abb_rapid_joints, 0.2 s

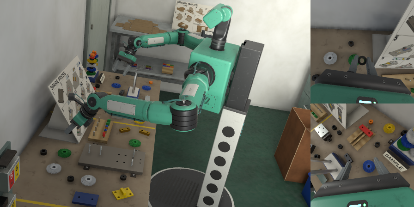R joints 82 44 -87 102 -85 54 -20, 615 -93 911, 15 56 -82, 96 -28 -1, 72. L joints 70 101 -81 109 -103 46 23, 502 632 915, 57 8 -82, 14 -99 -1, 25. Torso joints 577. Base. Camera -196 1773 1771, 25 -85 -46, -92 -35 15
T_ROB_R: MoveAbsJ [81.9,44.1,-87.4,102.3,-84.6,54.4,-19.5], vmax, fine, tool0;
T_ROB_R: g_MoveTo 71.9;
T_ROB_L: MoveAbsJ [69.9,100.7,-80.7,108.9,-103.5,45.9,22.8], vmax, fine, tool0;
T_ROB_L: g_MoveTo 25.2;
Set_torso [577.2];
Set_base [0.0,0.0,0.0];

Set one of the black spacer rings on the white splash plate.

T_ROB_R: MoveAbsJ [82.3,41.2,-89.0,100.1,-91.8,51.9,-7.6], vmax, fine, tool0;
T_ROB_L: MoveAbsJ [69.6,100.4,-78.5,116.6,-108.8,49.8,32.2], vmax, fine, tool0;
T_ROB_L: g_MoveTo 0.0;
Set_base [0.1,-0.1,0.0];
